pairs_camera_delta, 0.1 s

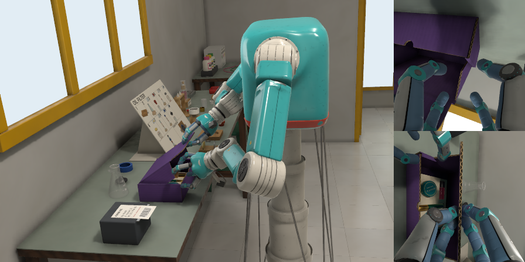R -37 41 1526, -75 66 -2, -54 -59 60, 2, tips 0 -7 124, 8 0 124, 0 8 123, -9 0 122. L -48 138 1438, -70 34 63, 13 92 -36, 60, tips 0 41 123, 33 0 123, 0 -32 123, -32 0 123. Base. Camera 685, -8 -95 -31

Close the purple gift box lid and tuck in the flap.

R: position x=+0 y=+0 z=+0 rotation rx=+0.0 ry=+0.0 rz=+0.0 grip=-2 thumb thumb_x=+0 thumb_y=+10 thumb_z=-5 index index_x=-15 index_y=-1 index_z=-9 middle middle_x=+1 middle_y=-12 middle_z=-7 ring ring_x=+11 ring_y=-1 ring_z=-7 | L: position x=+3 y=+4 z=-28 rotation rx=+0.0 ry=+0.5 rz=+0.1 grip=+1 thumb thumb_x=+0 thumb_y=-4 thumb_z=-1 index index_x=+4 index_y=+0 index_z=+0 middle middle_x=+0 middle_y=-4 middle_z=+0 ring ring_x=-4 ring_y=+0 ring_z=+0 | base forward=+0 left=+0 turn_left=+0.0
